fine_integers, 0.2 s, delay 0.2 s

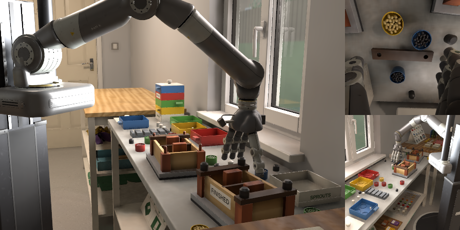R 669 277 820, 0 0 -100, -70 72 0, 152, tips 0 -93 176, 30 91 178, 0 90 178, -30 90 178. Base. Camera 957 -799 1176, -45 87 -18, 89 46 0
66943,27707,82047,11821,-29105,-27,15230,0,-9251,17612,3034,9069,17820,0,9014,17809,-3034,8981,17844,0,0,0

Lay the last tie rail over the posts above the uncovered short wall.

66808,27642,79813,11825,-29110,-24,15230,0,-9287,17595,3034,9061,17827,0,9080,17854,-3034,9016,17830,1,1,5
